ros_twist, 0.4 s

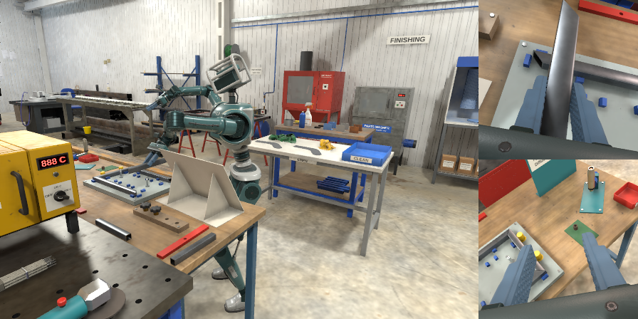R 533 -283 396, 84 18 -52, 21 -98 0, 49. L 501 169 162, 55 57 -62, 72 -69 1, 24. Base. Camera 293 1689 619, -17 -94 -28, -98 18 2

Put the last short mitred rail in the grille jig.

right_twist: {linear: {x: 0.000, y: 0.000, z: 0.000}, angular: {x: 0.00, y: 0.00, z: 0.00}}
right_gripper: {position: 0.049}
left_twist: {linear: {x: 0.000, y: 0.000, z: 0.000}, angular: {x: 0.00, y: 0.00, z: 0.00}}
left_gripper: {position: 0.000}
cmd_vel: {linear: {x: -0.055, y: 0.071}, angular: {z: -0.054}}
